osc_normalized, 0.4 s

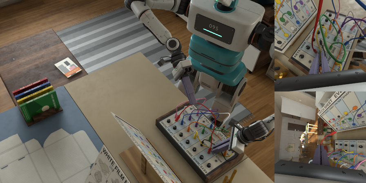R 530 131 344, 49 74 -46, -25 -38 -89, 2. L 497 278 73, 16 -48 -86, -95 -33 0, 9. Base. Camera 1320 452 1325, -53 -41 -75, -62 79 0

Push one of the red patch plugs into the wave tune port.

[0.000, 0.000, 0.000, 0.000, 0.000, 0.000, 1.00, 0.102, 0.019, 0.058, 0.000, 0.000, 0.000, 0.70, 0.000, 0.000, 0.000]
